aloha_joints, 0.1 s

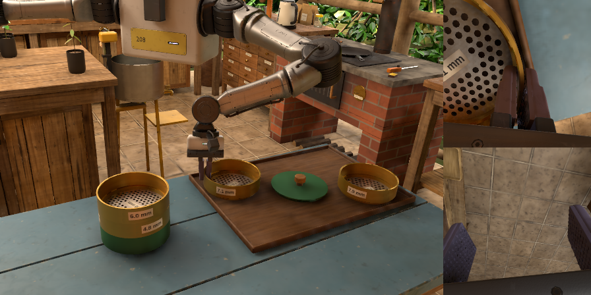R joints 82 60 -72 101 88 -101 -122, 520 -363 261, 2 1 -100, -32 -95 -2, 94. L joints 72 65 -102 122 -131 71 91, 431 325 42, 27 12 -96, 40 -92 0, 6. Torso joints 380. Base. Camera 1329 708 589, -84 -32 -43, -37 93 4
[1.255, 1.130, -1.774, 2.135, -2.280, 1.235, 1.596, 0.07, 1.430, 1.051, -1.248, 1.759, 1.533, -1.758, -2.121, 1.00, 0.380, 0.000, 0.000, 0.000]

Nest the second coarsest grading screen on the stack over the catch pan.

[1.262, 1.133, -1.769, 2.142, -2.272, 1.244, 1.593, 0.00, 1.430, 1.051, -1.248, 1.760, 1.533, -1.758, -2.121, 1.00, 0.380, 0.000, 0.000, 0.000]
